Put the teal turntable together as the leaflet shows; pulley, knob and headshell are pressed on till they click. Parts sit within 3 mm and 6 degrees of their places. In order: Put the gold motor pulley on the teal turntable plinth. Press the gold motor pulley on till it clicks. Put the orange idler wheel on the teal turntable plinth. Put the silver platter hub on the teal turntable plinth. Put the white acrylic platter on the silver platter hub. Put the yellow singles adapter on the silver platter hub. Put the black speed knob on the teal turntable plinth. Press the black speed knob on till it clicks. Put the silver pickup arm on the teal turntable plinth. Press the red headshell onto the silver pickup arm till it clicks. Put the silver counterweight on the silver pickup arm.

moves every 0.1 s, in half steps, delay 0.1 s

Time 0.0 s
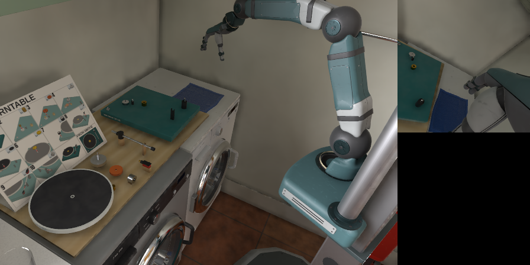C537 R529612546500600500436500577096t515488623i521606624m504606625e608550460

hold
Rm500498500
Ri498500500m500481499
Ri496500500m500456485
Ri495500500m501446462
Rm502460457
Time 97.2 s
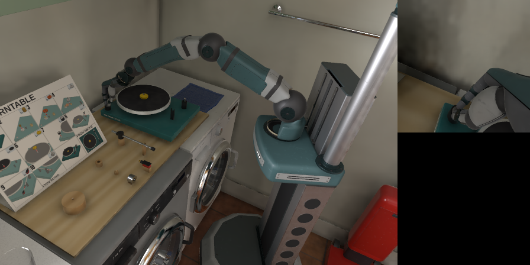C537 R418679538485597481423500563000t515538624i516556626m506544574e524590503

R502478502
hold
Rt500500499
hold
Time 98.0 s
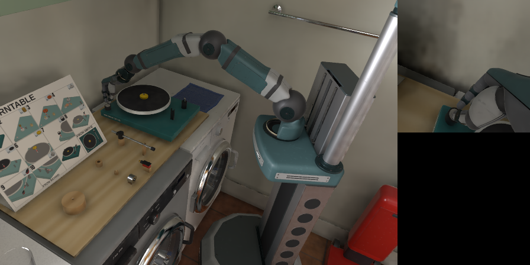C537 R418675538485597481423500563000t515536624i516558626m506544574e525588503

hold
hold
hold
hold
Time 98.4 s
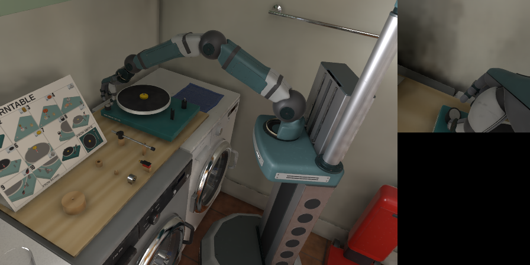C537 R418675538485597481423500563023t515521624i515573626m506544574e525588503

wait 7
R500504500
R500514500
R500522500
R500528500
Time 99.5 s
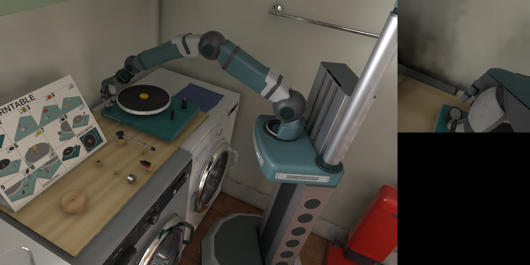C537 R418677538485597481423500563023t515521624i515573626m506544574e525589503

R500526500
R500522502
R500516502
hold
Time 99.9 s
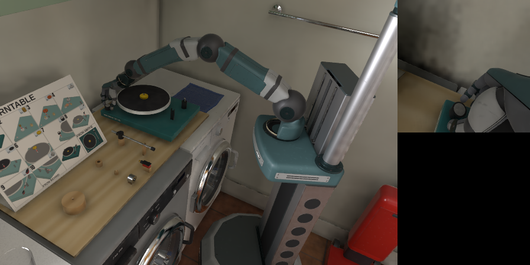C537 R418682538485597482423500563023t515521624i515573626m506544574e524591503

hold
hold
Rt500510500i500494500
hold
Rt500505500i500494500
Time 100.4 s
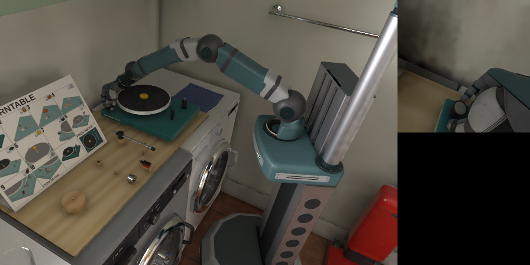C537 R418683538485597482423500563020t515523624i515572626m506544574e524592504

Rt500499500i500494500
Rt500502499i500496499
Rt501503499m500500498
Rm500500497
Rm500500497
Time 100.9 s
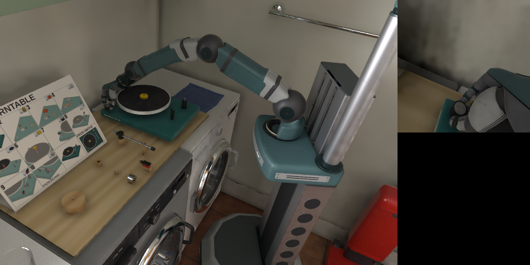C537 R418683538485597482423500563013t515527624i515567626m506544574e524592504

hold
Rm500500499
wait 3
R500498500
R500496500
R500494500
R500494500
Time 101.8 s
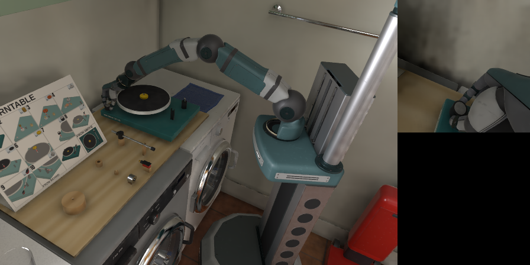C537 R418683538485597482423500563013t515527624i515567625m507544571e524592504

R502494500
hold
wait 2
R500496500
R500494500
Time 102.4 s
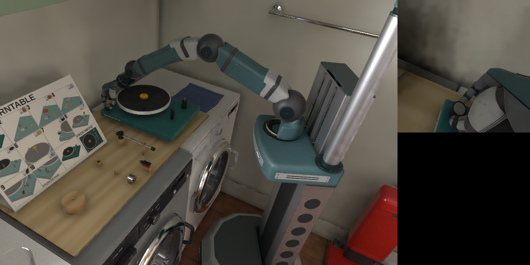C537 R419682538485597482423500563013t515528624i515567626m507544571e524591503

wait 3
Rt500501500i500499500
Rt500501500i500501500
Rt500498500i500502500
Rt500496500i500504500
Rt500492500i500507500m500500501
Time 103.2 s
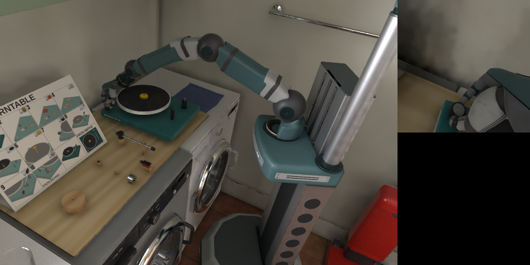C537 R418681538485597482423500563015t515527624i515569626m507544571e524591503

Rm500500502
hold
Rm500500502
hold
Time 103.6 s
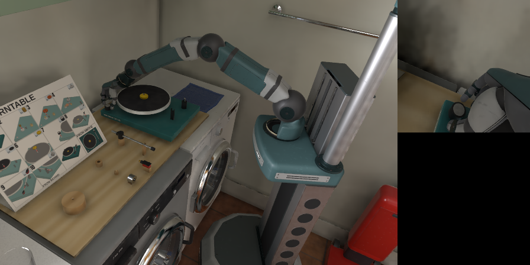C537 R418681538485597482423500563026t515519624i515576626m507544573e524591503

hold
Rm500500501
hold
R500492500
R502476498
R505464495
R506458490
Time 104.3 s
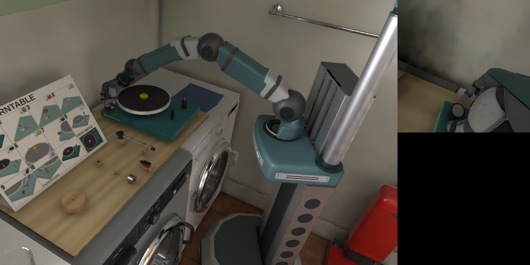C537 R419679538485597481423500563026t515519624i515576626m507544574e525590503

R506468490
hold
R502496498500500500500
R500500500
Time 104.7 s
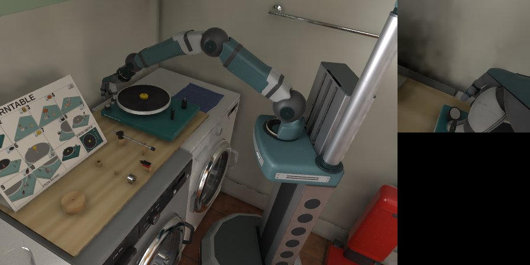C537 R420673537485597481422500563026t515519624i515576626m507544574e527585502

hold
Rt500498501i500501500m500500501
Rt500492501i502509501m499501511
Rt500482501i505519501m498511532
Rt501475499i507525499m499539546
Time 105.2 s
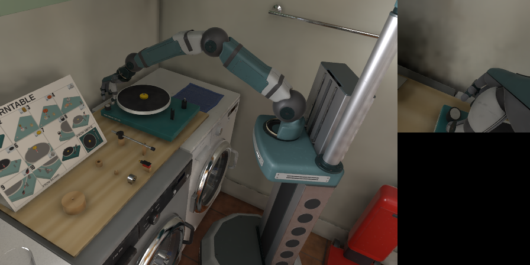C537 R420673537485597481422500563030t515516625i515579626m506543578e527585502

Rt501477498i506519498m501559536
Ri504511498m502549517
Rm501527502
hold
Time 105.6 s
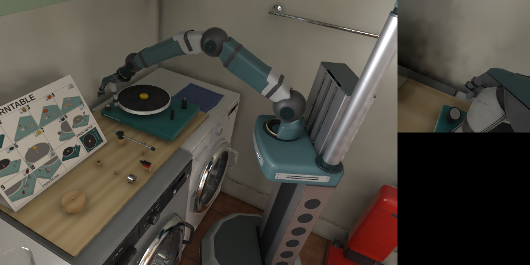C537 R420673537485597481422500563096t515489623i523604625m506597626e527585502

hold
R508482492493508497500t500516501i500485501m500488500
R518466481485516495500i500484501
R537462463473528492500t500514500i500487500m500488500
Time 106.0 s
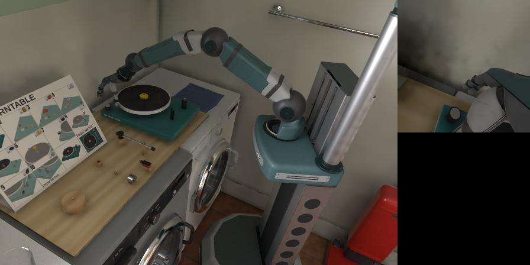C537 R420672536485597480424501564096t516492624i523601625m506603625e527584502

R550470448464538488500t499512500i501488500m500488500
R556482440460548485500t499514500i500487500m500488500
R554490440459552483500t500514500i500488500m500488500
R553498443463554480500t500511500i500489500m500488500
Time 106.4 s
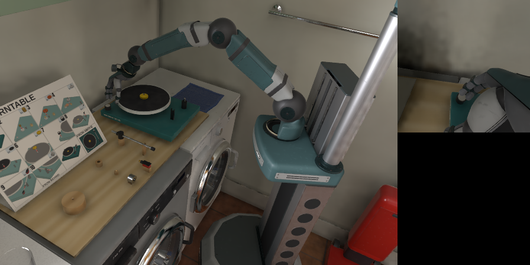C537 R429666526484591462443523579058t515511624i524582625m506585625e532575498

R553502443466554479500t500508500i500495500m500489500
R552506441468554479500t500502500i500495500m500495500
R552510439472556476500t500502500i500498500m500496500
R552516439475556473500t501511498i499493499m500494498
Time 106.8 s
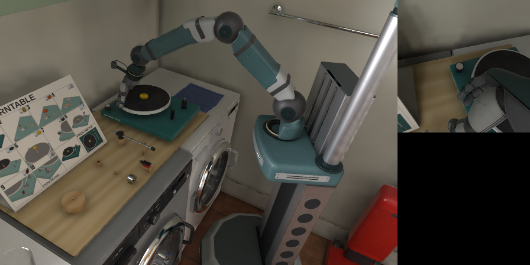C537 R439665514478582448479548585035t515522624i524572625m506572626e536569493

R549520437480554474500t500501500i500499500m500498500
R548528434484550475500
R544536434488544474500
R532540450493532479500
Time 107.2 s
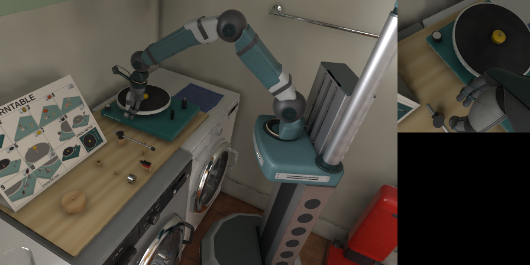C537 R449669501471579446521561577029t515525624i523569625m506569625e537566488

R515538468497520486500i500501500
R507524484
R503510493500502498500
R500500500
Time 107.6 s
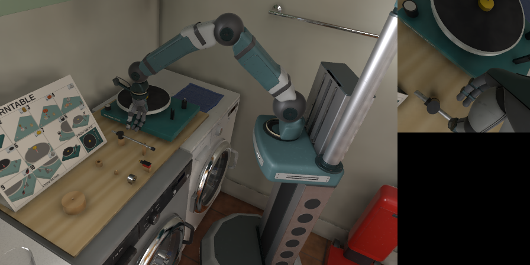C537 R454676493470580448539560569032t515523624i524570625m506570625e534568486

hold
hold
hold
hold
R494512491500498500500t500505500i500495500m500495500
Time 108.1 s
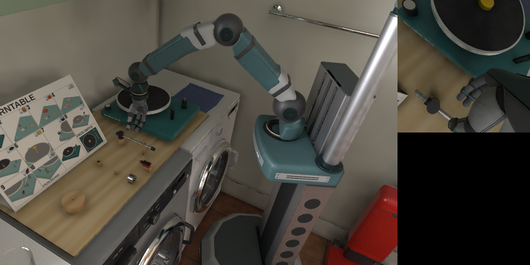C537 R454676493470580448539560569032t515523624i524570625m506570625e534569486

R488526484500496500500
R485532479500496500500t500505500i500495500m500495500
R485530481500496500500t500504500i500495500m500495500
R490524484500496500500t500504500i500495500m500495500
